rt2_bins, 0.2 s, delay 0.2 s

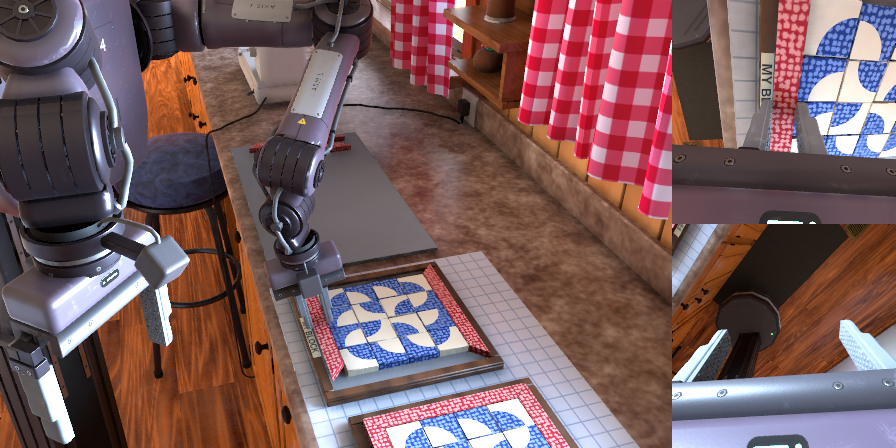R 468 -337 360, 0 0 -100, 0 -100 0, 110. L 408 120 58, 14 11 -98, 74 65 18, 22. Base. Camera 826 -625 762, -39 76 -53, 90 44 -2

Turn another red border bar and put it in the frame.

0 128 128 128 128 128 128 0 130 129 126 129 130 128 217 128 128 128
